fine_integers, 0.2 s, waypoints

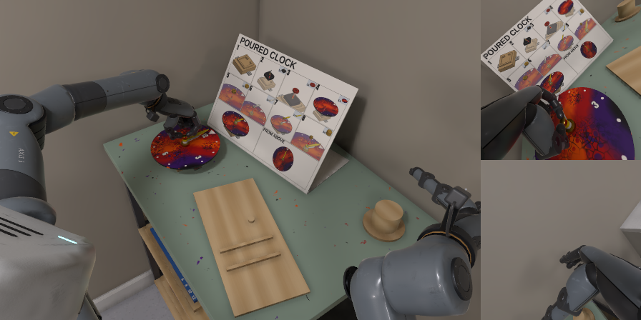R 636 -27 353, 67 73 -16, 70 -68 -21, 96, tips 17 -13 122, 29 106 123, 6 107 125, -18 107 121. L 550 636 72, -1 1 -100, -99 14 1, 1, tips 18 -33 107, 25 -57 109, 6 -44 68, -13 -41 60. Camera 129 -144 783, 46 57 -68, 77 -63 -1
63616,-2702,35297,-19071,-6101,-14735,9600,1685,-1265,12195,2906,10597,12349,560,10689,12460,-1797,10680,12108,54988,63614,7238,20556,-23709,-160,108,1754,-3264,10721,2481,-5660,10896,560,-4385,6794,-1332,-4107,6002

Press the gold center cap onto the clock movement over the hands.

63592,-2707,35314,-19069,-6101,-14736,9600,1683,-1259,12197,2905,10594,12350,560,10686,12460,-1797,10677,12109,54919,63564,7472,20561,-23719,-150,24,1781,-3452,10671,2483,-5368,10829,560,-4385,6782,-1318,-4056,5986
